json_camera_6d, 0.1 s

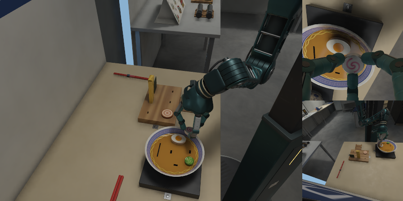R 129 94 726, -9 82 57, 86 35 -37, 30, tips 0 -23 152, 21 12 152, -20 12 152. Base. Camera 729, -2 -73 -69
{"arm": {"position": [0.129, 0.094, 0.726], "rotation": [0.502, -0.460, 0.732, 0.861, 0.349, -0.370], "gripper": 0.030, "thumb": [0.000, -0.023, 0.152], "index": [0.021, 0.012, 0.152], "middle": [-0.020, 0.012, 0.152]}, "base": [0.000, 0.000, 0.000]}

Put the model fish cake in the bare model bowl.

{"arm": {"position": [0.129, 0.116, 0.710], "rotation": [0.196, -0.623, 0.758, 0.980, 0.141, -0.138], "gripper": 0.015, "thumb": [0.000, -0.008, 0.146], "index": [0.004, 0.000, 0.143], "middle": [-0.004, 0.002, 0.144]}, "base": [0.000, 0.000, 0.000]}
